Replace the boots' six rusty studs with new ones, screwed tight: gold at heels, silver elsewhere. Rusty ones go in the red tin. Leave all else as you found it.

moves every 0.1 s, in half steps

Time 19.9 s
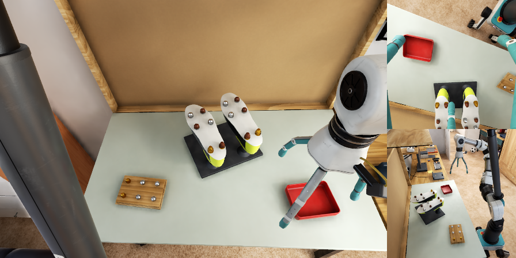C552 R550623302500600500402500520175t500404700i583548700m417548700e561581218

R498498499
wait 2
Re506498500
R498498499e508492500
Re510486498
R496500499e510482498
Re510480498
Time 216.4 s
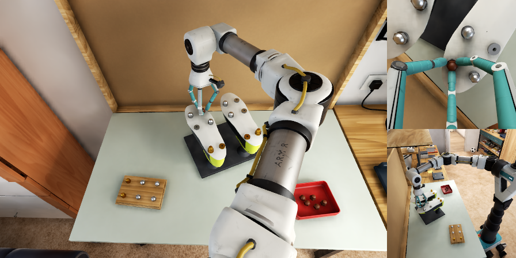C552 R494668405500600500407500463017t500484699i513508700m488508700e544585331

Rt500504500i499499499m501499499
Rt500504500
Rt500501500i496498499m503498499
Rt500507497i487492495m513492495
Rt500514494i478487491m522487491
Rt500518492i473485488m526485488
R499498496500498500500
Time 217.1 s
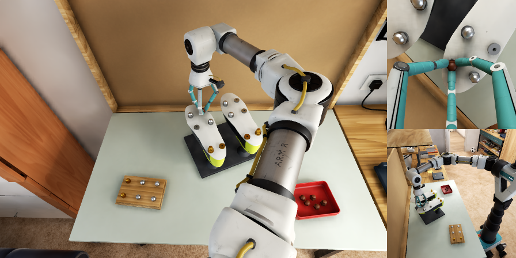C552 R494668405500600500407500463012t500489698i511507699m490506699e544585331

R499496496500488500500
R497496497500476500500e498496500
R497496497500462500500t500517494i475485488
R498496499500452500500
R498496499500444500500m527488489
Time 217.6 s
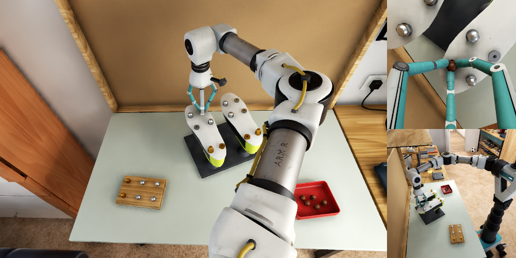C552 R494668405500600500416499445012t500488698i509508699m488504699e544585331

R498496499502440500500
R498496499502438500500i478482489m528491488
R498496499502436500500i480480489m529492488
R496496499500438500500i482479490m531494488
R496496499500444500500i484477490m532496488
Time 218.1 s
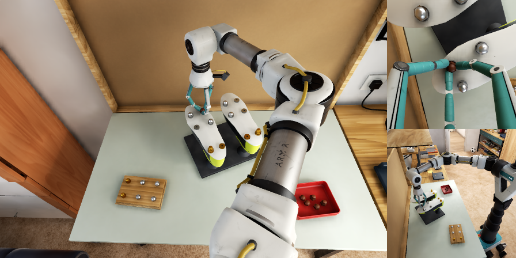C552 R494668405500600500445500416012t500488698i506510699m486502700e544585331

R496496499500460500500
Ri485475490m533498488
hold
hold
Rt499517494i475484488m526489489
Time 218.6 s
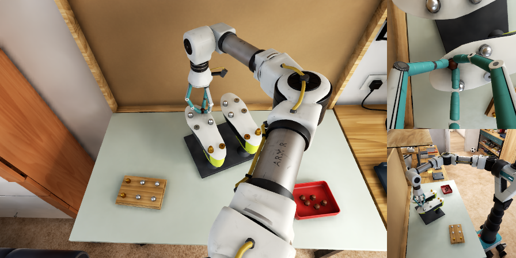C552 R493668405500600500457500410013t500488698i516500700m498512698e544585332

Ri471490488m517484491
R505498495500494500500t500516494i471494489m510483493
R505498495500460500500t500514495i473496490m508483494
R505498495500420500500t500513496i474497492m506483495
R503498497502386500500t500512496i476497492m507483495
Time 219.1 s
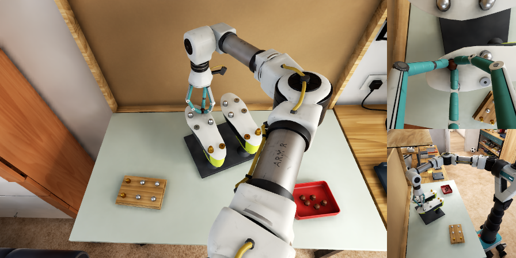C552 R493668405499600500480499402012t500488699i513504700m493509699e544585331

R503498497502370500500t500511496i478496492m509484494
R501498498502364500500i481493492m513485493
R500498498500362500500i485491493m515488493e495498503
R498498499500360500500t500511497i488490495m518491494
R497498497502360500500i489490495m518493494
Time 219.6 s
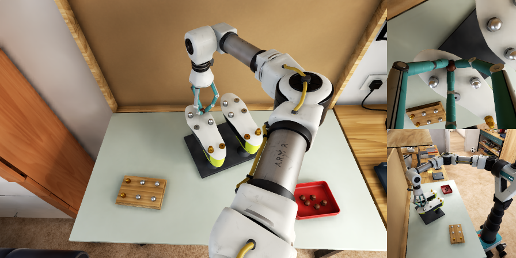C552 R494668405500600499566500425013t500487699i509507699m488506700e544585331

R497498497502360500500t500511497i489490495
R497498497502360500500m517491494
R497498497500360500500m516490494
R498498499500360500500
R498498499500360500500
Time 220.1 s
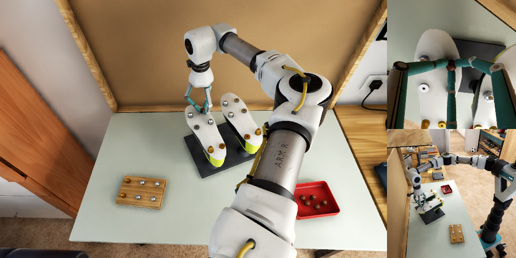C552 R494668405500600500600500509013t500487699i510506700m489507700e544586331

R499498496502362500500
R499498496502362500500
R499498496502362500500
R499498496500360500500e500502500
R499498496500360500500
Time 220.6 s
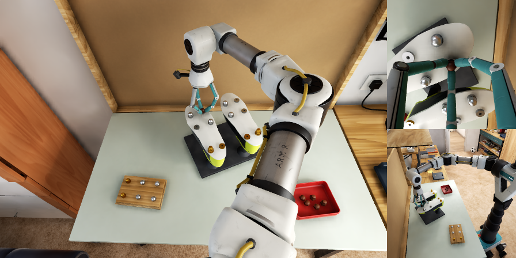C552 R494668405500600500552500585013t500487699i511506700m489507700e544586331

R500498498500360500500
R500498498500368500500
R500498498500402500500
hold
hold
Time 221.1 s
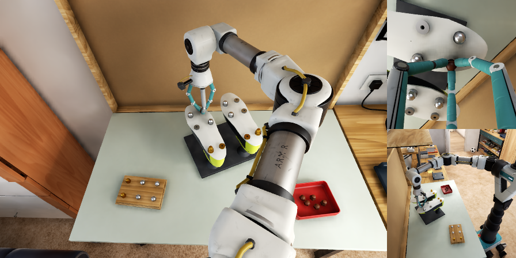C552 R494668405500600500485500599013t500487699i511506700m489507700e544587331

R499498496500492500500m514490494
hold
hold
R500498498500504500500t500508497i490494496m510492496
R500498498500510500500t500503499i497498499m504497499
R500498498500522500500t500499500i501500500m499500500
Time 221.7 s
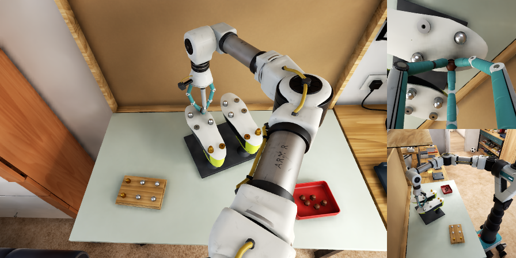C552 R494668405500600500485500599013t500486699i511506700m489507700e544587331

R499498496500540500500t500499500i501501500m499501500
R499498496500576500500t500498500i501501500m498501500
R499496496500610500500t500498500i501501500m498501500e500498500
R498496499500636500500t500496500i504503500m495502500
R498496499500648500500t500497500i504503499
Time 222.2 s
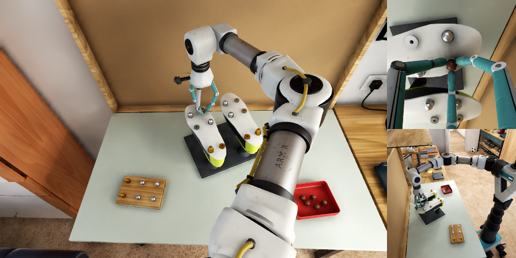C552 R494668405499600500536500593020t500483699i515508700m486509700e545586331

R498498499500652498500
R497498497500654498500i501501499
R497496497500654498500i499500500
R499496496502654500500e499496502
R499496496502654500500
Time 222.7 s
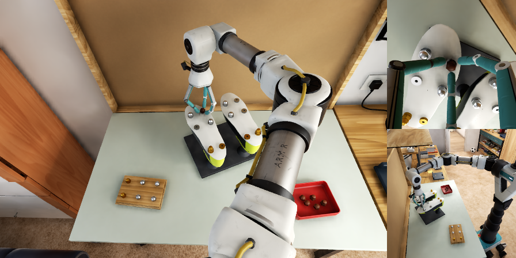C552 R494668405500600499599500517026t500481699i517510699m483510700e544586331

R500496498502654500500
R499496496500654500500
R497498497500654500500
R497498497500656500500
R498498499500656500500
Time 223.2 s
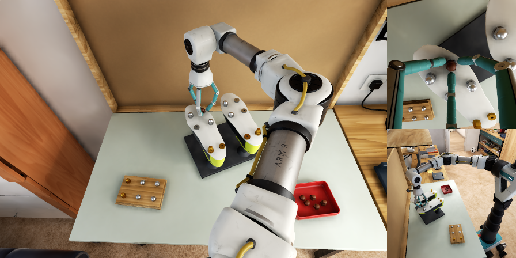C552 R494668405500600500565500424026t500481699i516510699m483510700e544586331

R500496498500654500500e497496503
R500496498500654500500
R499496496500654500500
R497498497500654500500
R497496497500654500500
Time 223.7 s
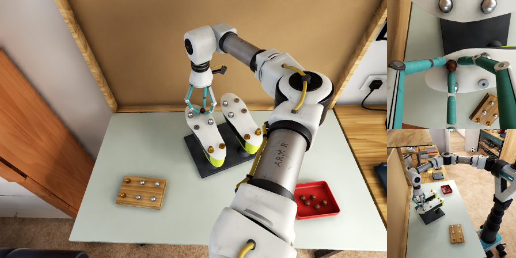C552 R494668405500600500467500406026t500481699i516510699m483510700e544585331

R498496499500654500500
R498496499500656500500
R500498498500656500500
R499498496500656500500e497496503
R499498496500650500500t500502500i498499500m503498499
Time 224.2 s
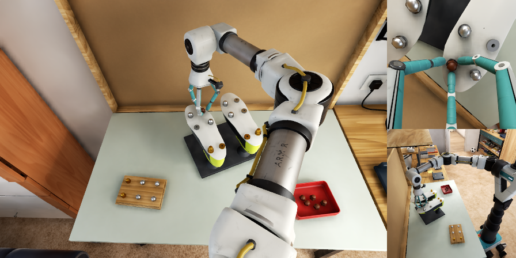C552 R494668405500600500402500481026t500481699i516510699m483510700e544585331

R499496496500624500500t500504500i496497500m505497499
R499496496500592500500t500504500m505497500
R499498496500558500500t500504500i496497500m504498500
R500498498500532500500t500504500i496498500m504498500
R498498499500508500500t500504500i499500500m501500500
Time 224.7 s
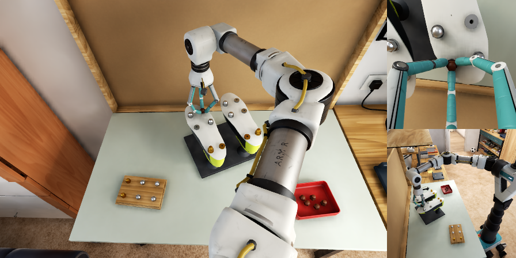C552 R494668405500600500409500542015t500486699i513507700m488507700e544584331

R498498499500486500500t500502500i496498499m503498499
R497498497500444500500t500505498i490495496m508494497
R497498497500402500500t500509496i485492494m513491494
R500496498500372500500t500510496m514492494
R500496498500356500500t500510496m515494494
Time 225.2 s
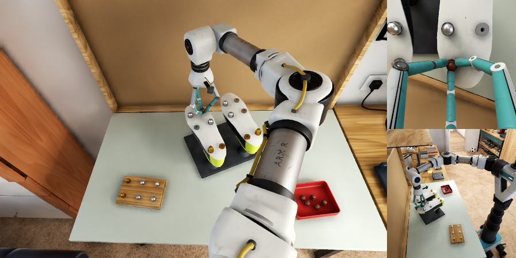C552 R494668405500600500400500504013t500487699i511507699m488505699e544585331

R500496498502352500500t500508497i490493496m512495496
R500496498502350500500t500506498i492493496m510496496
R499496496502350500500e499502502
R499496496500350500500
R499496496500348500500
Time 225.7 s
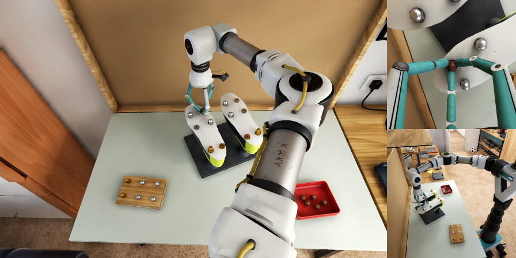C552 R494668405500600500443500418013t500487699i511507699m488506699e544585331

R500496498500348500500
R500496498502348500500
R499496496502350500500
R499496496502350500500i491492497m512496496e500498500
R500496498500350500500i492493497
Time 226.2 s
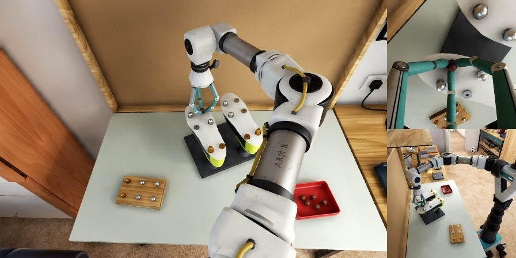C552 R494668405500600500540500408013t500487699i511507699m488506699e544586331

R500496498500348500500
R500496498500348500500t500507498i491492496m513496496
R500496498500348500500t500509497i490492495m514495495
R500496498502350500500t500510497i488491495m516494495
R500496498502350500500m515494495
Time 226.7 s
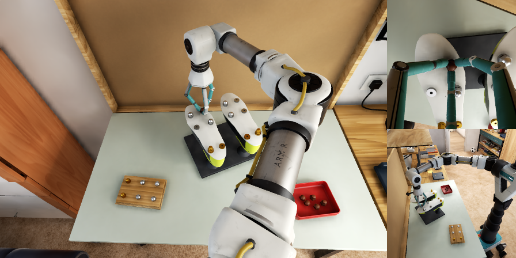C552 R494668405500600500599500486013t500487699i511506699m489506699e544586331

R500496498502350500500
R500496498500350500500
R500496498500348500500
R498496499500348500500e498500500
R498496499500348500500
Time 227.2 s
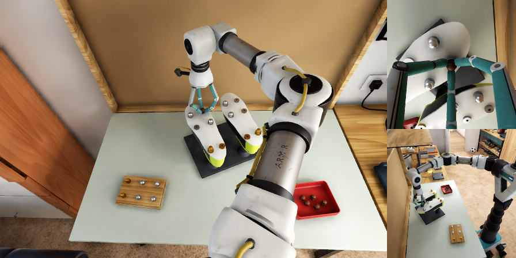C552 R494668405500600500564500577013t500487699i512506699m489506699e544587331

R498494499500350500500
R498496499500356500500
R500496498500394500500
hold
R499496496500474500500
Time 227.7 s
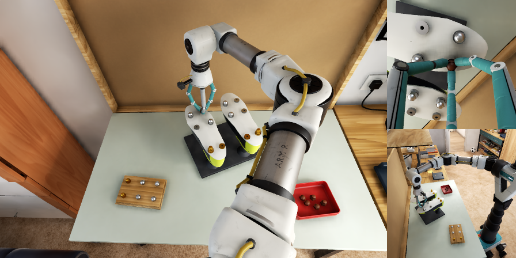C552 R494668405500600500486500599013t500487699i512506699m490506699e544586331

hold
hold
hold
R498496499500504500500t500508497i490494496m510495496
R498496499500510500500t500502499i497498499m503498499
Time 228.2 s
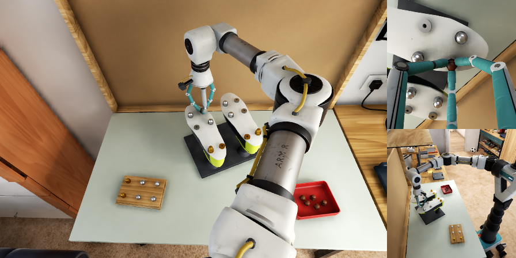C552 R494668405500600500483500599013t500487699i513506699m490507699e544586331

R498496499500522500500t500499500i501500500m499500500
R497496497502540500500t500499500i501501500m499501500
R497496497502574500500t500499500i501501500m498501500
R497496497500608500500t500498500i502502500m498501500
R500496498500634500500t500497500i503502500m497501500e498494500
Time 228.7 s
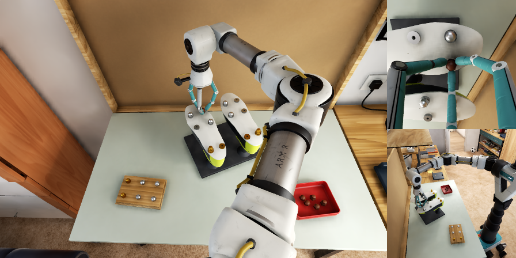C552 R494667405500600500525500597019t500484699i515507699m487508699e544587331

R500498498500646500500t500497500
R500496498500650500500
R499498496500652500500i500501500m498501500
R499498496500652500500
R499498496500652500500i500501500
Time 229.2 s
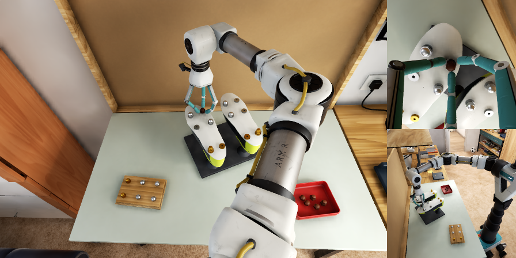C552 R494667405500600500595500530024t500481699i517509699m484510699e544586331

R497496497500652500500
R497496497500652500500i500501500
R497496497500652500500
R499498496500652500500e497496503
R500498498500652500500
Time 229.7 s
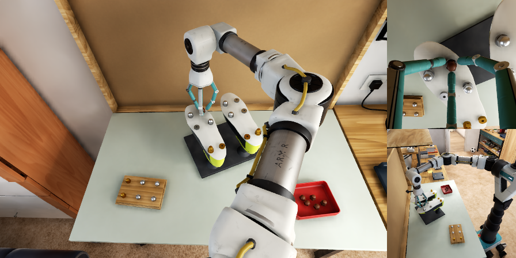C552 R494667405500600500575500434025t500481699i516510700m484510699e544586331

R500496498500652500500
R497498497500652500500
R497498497500652500500
R497498497500652500500
R499496496500654500500
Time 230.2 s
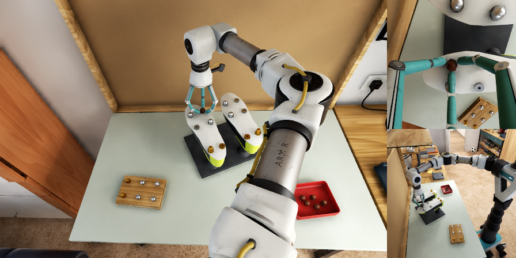C552 R494667405500600500483500401025t500481699i516510700m484510699e544585331

R500496498500654500500
R500496498500652500500
R500498498500652500500e497496503
R497498497500652500500
R497496497500652500500
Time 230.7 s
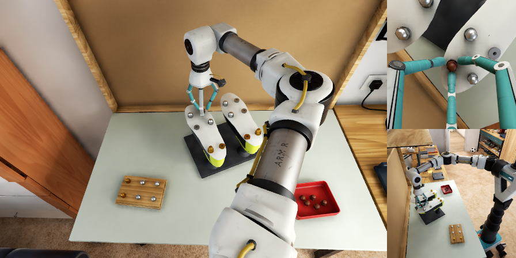C552 R494668405500600500407500464025t500481699i516510700m484510699e544584331

R497494497500648500500t500502500i498499500m502498500
R499496496500622500500t500504500i496497500m504497500
R500498498500592500500
R500498498500558500500t500504500i496497500m504498500
R500498498500532500500t500504500i495498500m504498500
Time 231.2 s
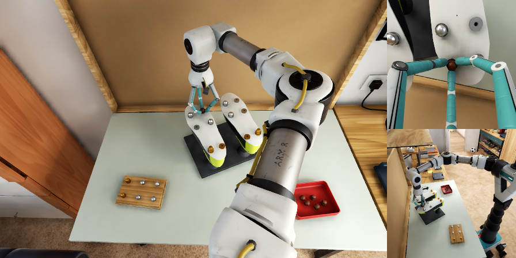C552 R494667405500600500405500533016t500486699i513507700m488507700e544584331

R499498496500508500500t500504500i499500500m504498500
R499498496500486500500t500501499i496498498m503498498
R500498498500444500500t500505498i490495496m508495496
R498498499500404500500t500506497i488494495m510494495
R498496499500374500500i490494496
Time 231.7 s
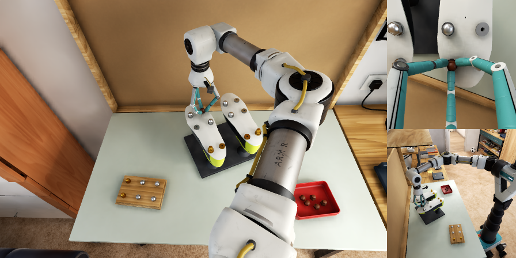C552 R494667405500600500400500505013t500487699i512507699m489506699e544585331

R500496498500360500500m510496497
R500496498500354500500e498500500
R499496496500352500500i491493497
R499496496502352500500
R499496496502352500500
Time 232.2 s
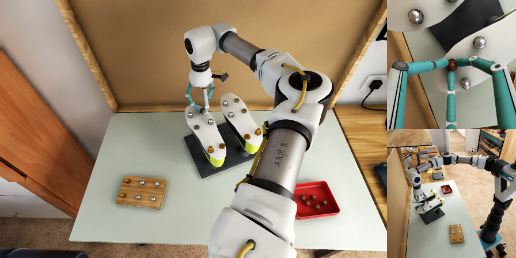C552 R494667405500600500440500420013t500487698i512507699m488506699e544585331

R500496498502352500500
R500496498500352500500
R500496498500352500500m512496496
R500496498500352500500
R499496496500350500500t500507498i489491495m514495495e498500500
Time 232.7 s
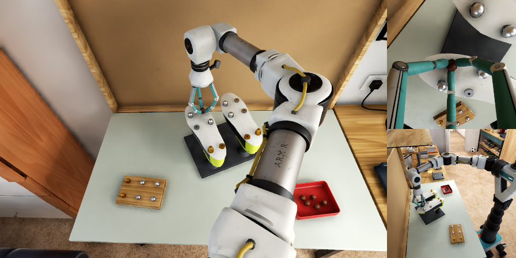C552 R494667405500600500535500406013t500487698i511507699m488506699e544586331

R499496496502350500500t500508498i488490495m515494495
R500496498502350500500t500509497m516494494
R500496498502352500500
R500496498500352500500t500508497i489492495m514495495
R500496498500352500500t500509497i488491495m516494494
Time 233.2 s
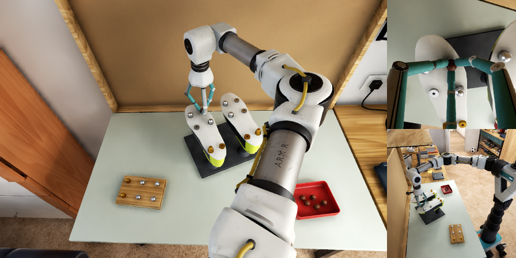C552 R494667405500600500598500479013t500487698i511506699m489506699e544586331

R500496498500352500500
R500496498500352500500
R500496498500352500500
R498496499500352500500e500498498
R498496499500352500500t500510497i487493495m514495495
